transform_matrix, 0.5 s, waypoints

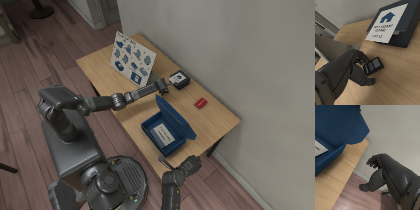R 424 -304 123, 20 3 -98, 97 11 21, 73, tips 15 3 124, 21 91 125, 4 91 125, -12 91 121, -27 92 108. L 646 272 15, 0 1 -100, -50 -86 -1, 61, tips 15 -6 124, 20 -79 125, 4 -86 125, -12 -85 122, -28 -94 107. Base. Camera 146 -445 1091, 30 48 -83, 83 -55 -1
right matrix: -0.116 0.972 0.204 0.424 0.993 0.113 0.027 -0.304 0.003 0.206 -0.979 0.123; gripper: 0.073; thumb: 0.015 0.003 0.124; index: 0.021 0.091 0.125; middle: 0.004 0.091 0.125; ring: -0.012 0.091 0.121; little: -0.027 0.092 0.108
left matrix: 0.864 -0.503 0.003 0.646 -0.503 -0.864 0.014 0.272 -0.005 -0.013 -1.000 0.015; gripper: 0.061; thumb: 0.015 -0.006 0.124; index: 0.020 -0.079 0.125; middle: 0.004 -0.086 0.125; ring: -0.012 -0.085 0.122; little: -0.028 -0.094 0.107
base: 0.000 0.000 0.000

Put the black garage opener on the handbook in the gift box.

right matrix: -0.116 0.972 0.205 0.424 0.993 0.113 0.027 -0.305 0.003 0.207 -0.978 0.123; thumb: 0.015 0.004 0.124; ring: -0.012 0.090 0.122
left gripper: 0.046; thumb: 0.015 -0.014 0.124; index: 0.021 -0.070 0.125; middle: 0.004 -0.076 0.125; ring: -0.012 -0.075 0.122; little: -0.028 -0.084 0.110
